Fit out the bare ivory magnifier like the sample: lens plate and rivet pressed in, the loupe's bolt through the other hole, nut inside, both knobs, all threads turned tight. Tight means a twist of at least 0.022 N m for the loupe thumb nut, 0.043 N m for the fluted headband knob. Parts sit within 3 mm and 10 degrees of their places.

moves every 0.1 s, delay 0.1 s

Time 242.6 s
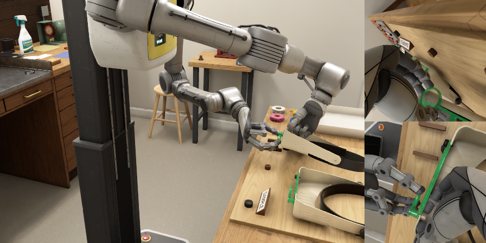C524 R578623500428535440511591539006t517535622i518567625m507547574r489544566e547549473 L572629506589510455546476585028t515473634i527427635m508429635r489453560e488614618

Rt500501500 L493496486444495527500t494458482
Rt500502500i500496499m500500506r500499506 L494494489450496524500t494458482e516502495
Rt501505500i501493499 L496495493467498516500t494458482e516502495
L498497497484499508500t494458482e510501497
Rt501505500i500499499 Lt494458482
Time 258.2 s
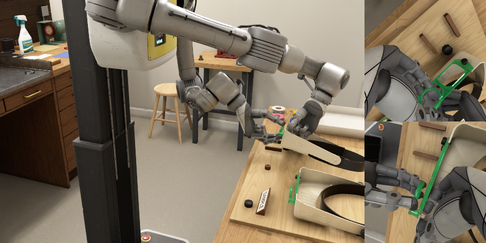C524 R579623500428535440511591539005t517536622i519568624m507547573r489544565e547549473 L575623511592511462513401505029t515473634i525427635m508429635r489453560e502618602

L494510492444496527500t494458482e467494527
L493508490444496527500t494458482e473493523
L492506489444496527500t494458482e481493520
L493502487444496527500t494458482
L493499487444496527500t494458482
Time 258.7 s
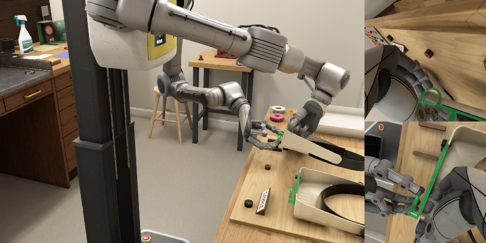C524 R579623500428535440511591539006t517535622i519568624m507547573r489544565e547549473 L573629506589516457546465582029t515473634i525427635m508429635r489453560e485616614

Ri499500499 L494496487444495527500t494458482
Rt501502500i500497500m500500507r500499506 L495495490449495525500t494458482
Rt501505500i500495500 L497496494465497517500t494458482
Rt501505500 L498498497483499508500t494458482
Rt501502500i501495500 L498499498494500502500t494458482
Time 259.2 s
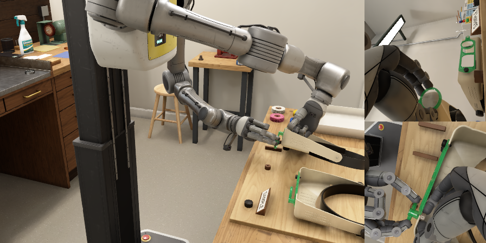C524 R579623500428535440511591540003t517537622i518565624m507546579r489543570e547549473 L570627501586514451533559574029t515473634i525427635m508429635r489453560e492614619

Rt500502499i500498499 Lt494458482i498523492
Rt500505498i501495497m500500498r500500498 L499499499t494458482
Ri501495497m500500496r500500497 Lt494458482i497522492
Rt500503499i500497499r500500497 L500500500505501497500t494458482
Rm500500497r500500497 L501502503524502488500t494458482
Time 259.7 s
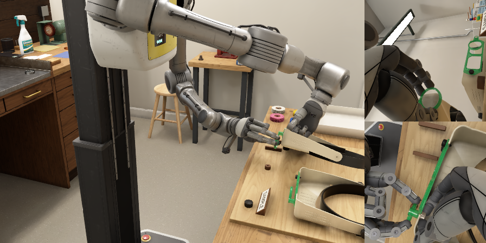C524 R578623500428535440511591539000t518539622i519563624m507547578r489543569e547549473 L570627501586513450531564570028t515473634i528428635m508429635r489453560e493614619

Rm500500497r500501498 L503504507543503478500t494458482
Rr500501498 L504503511552504472500t494458482
L505501513555505472500t494458482e488504487
Rt500504499 L506498513556505473500t494458482e499506483
Rt501505499i501496498m500501499r500500499 L507495512556505473500t494458482e512507481
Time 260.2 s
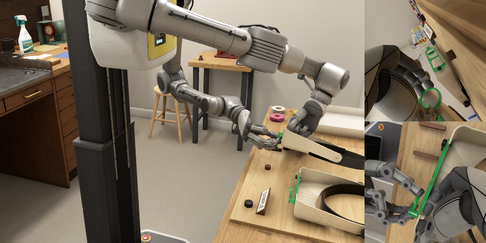C524 R578623500428535440511591539001t518538622i519563624m507547574r489544565e547550473 L572629505588514454547490588028t515473634i527427635m508429635r489453560e485615617

Rt500503499i501496498 L506491510556504473500t494458482e525507478
L505488508555504473500t494458482e533507475
L504486505555504473500t494458482e538506470
Rr500500501 L502485502555504472500t494458482e540505466
L501484499556504472500t494458482e540502464
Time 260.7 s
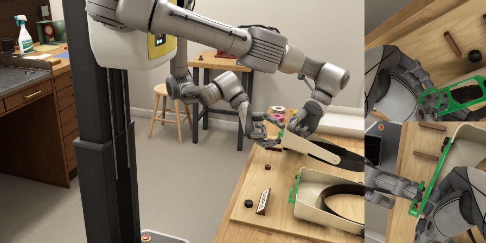C524 R579623500428535440511591539000t518539622i519564624m507548573r489544565e547550473 L575625511591512460524407527028t515473634i527428635m508429635r489453560e497618606

L499485496556504472500t494458482e540499465
Rm500500501 L498486493556504472500t494458482e540496467
Rt500501500 L497488491551504474500t494458482
Rt500501500 L497492492535503483500t495458482m499517493
Rt500501500 L498495495517501491500t495458482
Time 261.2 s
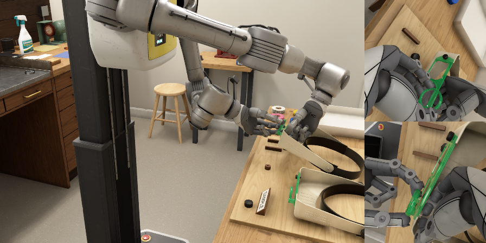C524 R579623500428535440511591539000t518541622i519562623m507548573r489544565e547549473 L575618510592506460477426437028t515473634i527427635m508429634r489453560e516617591

Rt500502499i500497499 L498498498506500496500t495458482
Rm500500499r500501499 L499499499t495458482
Rt500502499i500497499 Lt495458483
Rt500502500m500500498r500501498 Lt495458483
R498499499t500502500m500500498 L499499499t495458483
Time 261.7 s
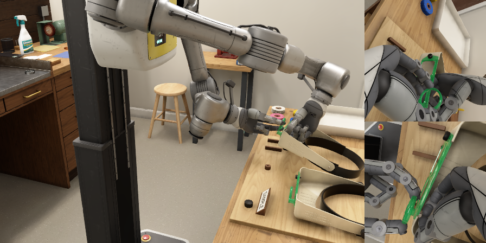C524 R579623500428535440512591539000t519543621i519560622m507548573r489545564e547549473 L575616509592504460471439427028t515473634i527427635m508429635r489453560e519616589

Rt500502500m500500498r500500498 Lt495458483
Ri501497500 Lt495458482
R498499500t500502499 Lt495458482
Rm500500499 Lt495458483
Rt500503500i500497499 Lt495458483
Rt500503500 Lt495458483m498517494
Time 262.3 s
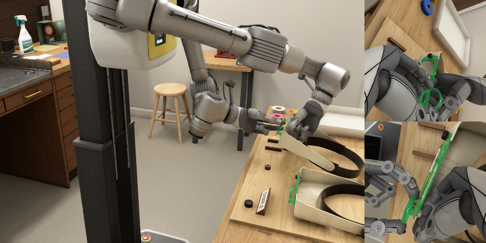C524 R579623500428535440511591539000t519544621i520558623m507548570r489545562e547549473 L575616509592504460471439427028t515473634i527427635m508429635r489453560e519616589

Rt499500500i500500499m499500502r500500501 Lt495458482
Rt499495500i499505500m499499505r500499505 Lt495458482
Rt499491500i499508501m500497506r500499506 Lt495458482m500518493
Ri499508501m500500507r500499506 Lt495458482
Ri499506501m500501505r500499505 Lt495458482
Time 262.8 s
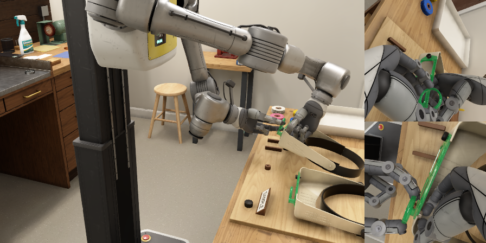C524 R579623500428535440511591539001t518538622i519564623m507545575r490544567e547549473 L575616508592504460471439426028t515473634i527427635m508429635r489453560e519616589

Ri500502500m500501504r500500503 L499499500t495458482
R498499500r500500503 L499499501498500501500t495458482
R497500501i500499500 L499500501495500502500t495458482i496523491
Rr499500502 L499501502490499505500t495458482
L499501502485498507500t495458482
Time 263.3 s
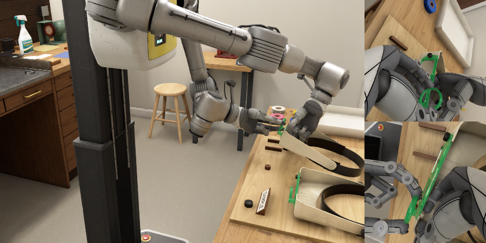C524 R578623500428535440512591540006t517535622i518568624m507546580r490543572e547549473 L575617509592505460473435430028t515473634i527428635m508429635r489453560e518617589

L500502503482498508500t495458482
L500503503481498509500t495458482i495522492
Rt500499501r500501499 L500503503480498510500t496458482
L500503502480499510500t496458482
Rr501500499 L500502501486499506500t496458482
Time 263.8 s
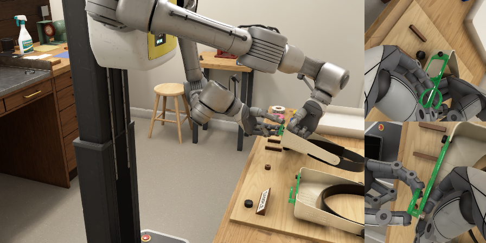C524 R578623500428535440511591539005t517536622i518567624m507546580r489544572e547550473 L575619510592507461488412455029t515473634i526427635m509429635r489453560e512618593

Lt496458482
Rt500499501 Lt496458483
Lt496458483
Rt500498501 Lt496458483
Rt500498500 Lt496458482
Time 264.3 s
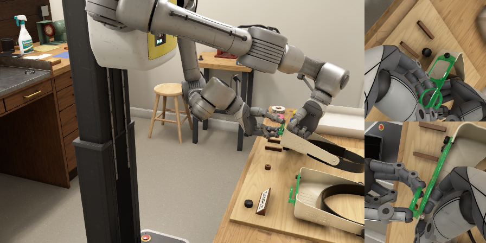C524 R578623500428535440511591539006t517535623i518567624m507546580r490543571e547550473 L576619511592507461491408462029t515473634i526427635m509429635r489453560e510618595

L498500500497499501500t496458482
L498503500490496502500t496458482
L497507500479493506500t496458482
L497510500465493515500t496458482
L497511499455495522500t496458482e470500522
L497511498450496525500t496458483e468498526
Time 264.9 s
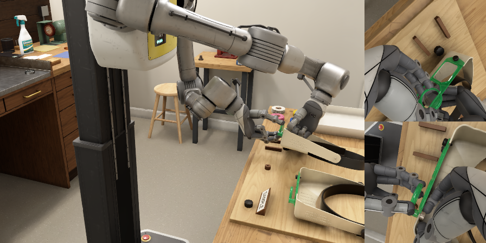C524 R578623500428535440511591539006t517534622i518567624m507546580r490543571e547550473 L575622511594507467504401490029t515473634i526427635m509429635r489453560e504619598

L496510496448496525500t496458483e468496527
L495509494448496525500t496458482e471495526
L494507492449496525500t496458482e475494523
Ri500499500 L494505491449496525500t496458483e480494520
Rt500500501 L494502489449496525500t496458483e488494518
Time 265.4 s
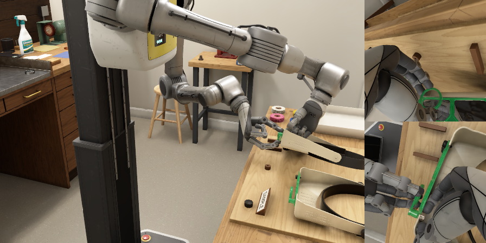C524 R578623500428535440511591539007t517534622i518567624m507546580r490543571e547550473 L573628508591518463540441570029t515473634i526427635m509429635r489453560e487617610

L493500489448496525500t496458483
Rt500501500 L494497489448496525500t496458482
L495495490449496525500t496458482
L496495492456496522500t496458482
L498497495472497513500t496458482
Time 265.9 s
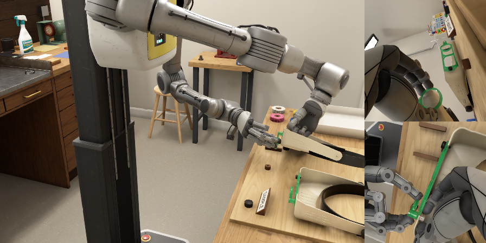C524 R578623500428535440511591539006t517535623i518566624m507546580r490543571e547550473 L570628502585520452539538584029t515473634i526427635m509429635r489453560e487614618

L498498498487499506500t496458483
Lt496458483
Lt496458482
Rt500499500 Lt496458482
Lt496458482
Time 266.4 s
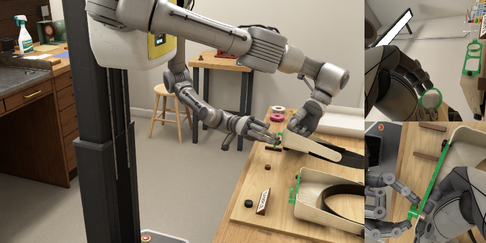C524 R578623500428535440511591539005t517535622i518567624m507546580r490543571e547550473 L570627501584518449530564571029t515473634i526427635m509429635r489453560e492614619

Rt500501500i500499500 Lt496458483
Rt500504499i500496498m500501498r500500498 L500499499499500499500t496458483
R498499499500501499500t501505499i501495498m500500496r500500497 Lt496458482i497522492m497518493
R498498499498502496500t500500501i500499500m500500501r500500501 Lt496458482
R497498499497502495500r500500502 Lt496458482
Rt500498501 Lt496458483m500517493
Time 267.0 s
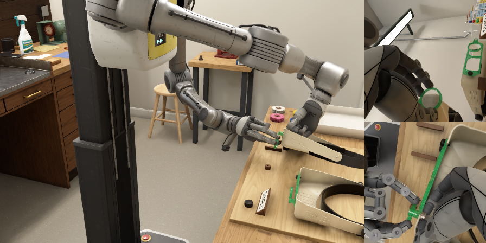C524 R579623500428536440515591537002t518538622i519565623m507546579r490543571e547549472 L570627501584517449530564570028t515473634i527427635m506431635r489453560e493614619

Lt496458482
Rt500498500 Lt496458482
Rt500501500i500497500 Lt496458482
Ri500495500 Lt496458482
Rt500501500i501495500 Lt496458482
Rt500503499i500498499m500500499r500500499 Lt496458482
Rt501506498i501496497m500500497r500500497 Lt496458482
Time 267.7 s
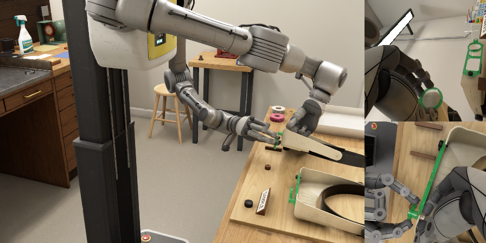C524 R578623500429537440516592537001t517537623i519563625m507547580r490544571e547549470 L570627501584517449530564570027t515473634i527427635m506431635r489453560e493614619

Rm500500496 Lt496458482
Ri501495498m500500496r500500497 Lt496458482
Rm500500497r500500497 Lt496458482
Rm500500497r500500497 Lt496458482
Rm500500497r500500497 Lt496458482
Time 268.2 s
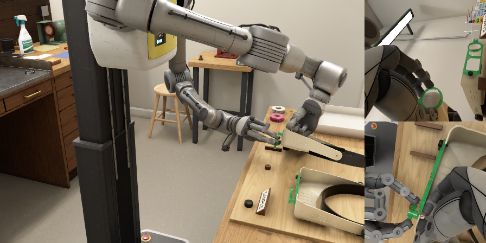C524 R578623500429537440516592537000t518539622i519563624m507547575r490544567e547549470 L570627501584517449530564570027t515473634i527427635m506431635r489453560e493614619

Lt496458482i496523491
R498499500500500499500m500500497r500501498 L500500500506501497500t496458482
L501502503522502489500t496458482
L502504506537503481500t496458483
Rm500501499r499501498 L503503508545504477500t496458483
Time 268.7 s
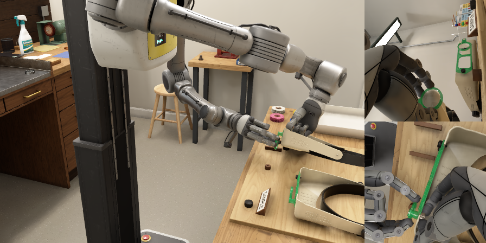C524 R578623500429537440517592536000t518539622i519563624m507547571r490545563e547549470 L570628502585518451537546581027t515473634i528428635m507431635r489453560e491614620

L504501509542504480500t496458483m500515494
L503500506527502488500t496458482e495503490
L502500503513501494500t496458482e497502492
Lt496458482
L499499499t496458482
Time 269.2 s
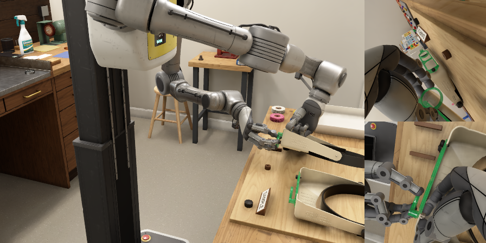C524 R578623500429537440517592537000t518539622i519564624m507548570r489545562e547549470 L572629506588519456546491588027t515473634i528428635m507431635r489453560e485615616

Lt496458482
Lt496458482
L499499500506500497500t496458482
L501499503522502489500t496458482
L503498506537503482500t496458482
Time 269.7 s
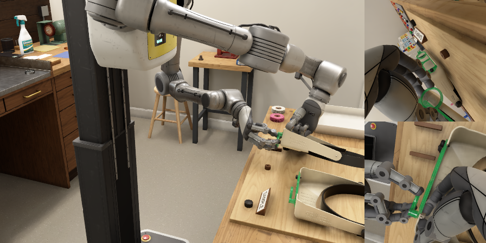C524 R578623500429537440517592536000t518539622i519564624m507548570r489545562e547549470 L572629506588519457546484587027t515473634i528428635m507431635r489453560e484615615

Rt500502500i501495498r500500501 L504495508545504478500t497458482
Ri501495498m500500502r500500502 L504494507541503480500t497458482
Rt500501500 L502495504527501487500t497458482
Rm500500502r500499502 L501497501513500494500t497458482
Rm500500502 Lt497458482
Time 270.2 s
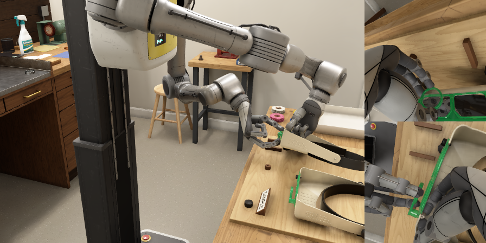C524 R578623500429537440517592537000t518540622i519564625m507548572r489545563e547549470 L574627510592516463536425556027t515473634i528428635m507431635r489453560e491617610

Rt500502499i501494497 Lt497458482
Lt497458482
Rt500503499i501493497m500500499r500501499 L499500499t497458482
Rt500503499m500500498 Lt497458482i495523491
Rt500503499m500500498r500501498 L499499500505500498500t497458482e502502494
Rt500503499m500500498 L500497501516501492500t497458482
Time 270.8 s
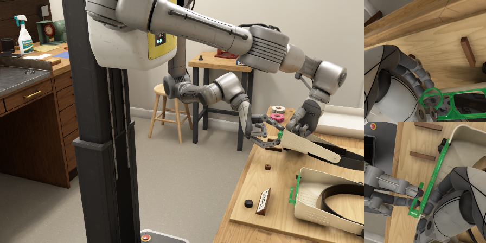C524 R578623500429537440517592536000t518540622i519564624m507548572r489545564e547549470 L574627510592516463535424554027t515473634i528428635m507431635r489453560e492617609

Rt500503499 L501495502525502488500t497458482
L502494501528502486500t497458482e520502483
L501494501524501488500t497458482e516502484
L500497501513500493500t497458483e509501490
L500499500504500498500t497458483
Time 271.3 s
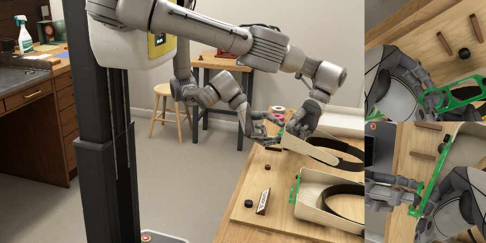C524 R578623500429537440517592537000t518540622i519564624m507548570r489546562e547549470 L575624511593512466519404519027t515473634i528428635m507431635r489453560e499618603

Lt498458482
Rt500503499i501493497 Lt498458482
Rt500503499 Lt498458482i494524491
Rt499503499 L499500499501499499500t498458482
Rt499503499 L499499499504500498500t498458482
